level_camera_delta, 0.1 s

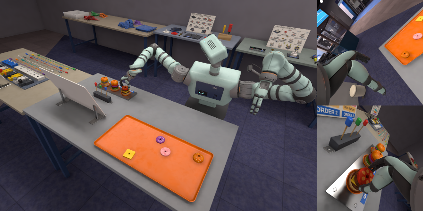R -228 708 1150, -1 100 0, -85 -1 53, 51, tips 12 7 105, 18 71 105, 3 71 105. L 439 451 614, 0 100 0, 45 0 90, 81, tips 13 10 103, 18 -89 104, 3 -90 105. Base. Camera 782, 2 61 80, 100 -4 0

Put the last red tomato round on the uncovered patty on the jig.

R501501500500500500504t501498500i500502500m500503500 L500500500 B500500500
